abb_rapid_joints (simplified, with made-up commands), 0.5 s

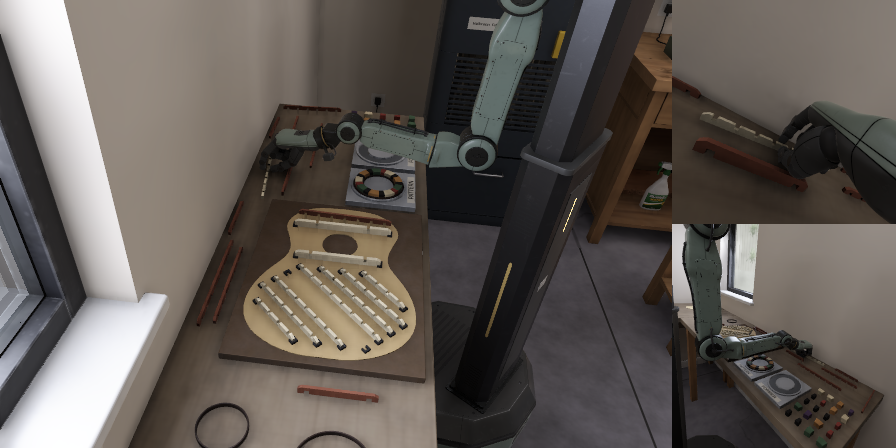R joints -27 -4 99 4 -34 0, 566 284 8, 34 25 -91, 82 39 41, 0, tips 22 63 141, 28 92 151, 7 48 77, -13 45 71. Torso joints 723. Base. Camera -423 1206 865, 50 -61 -61, -75 -66 5
MoveAbsJ [-27.1,-3.6,99.1,3.9,-34.0,0.3], v10, fine, tool0;
g_MoveTo 0.0;
Set_thumb [22.2,62.7,140.9];
Set_index [27.6,92.0,151.4];
Set_middle [6.8,48.3,76.9];
Set_ring [-13.3,45.4,70.8];
Set_torso [722.6];
Set_base [0.0,0.0,0.0];

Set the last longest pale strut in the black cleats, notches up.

MoveAbsJ [-27.1,-3.6,101.0,3.6,-36.1,0.5], v30, fine, tool0;
Set_thumb [21.1,68.6,142.0];
Set_index [27.6,91.8,151.3];
Set_middle [6.8,47.8,77.5];
Set_ring [-13.3,45.4,70.7];
Set_base [0.1,0.0,0.0];
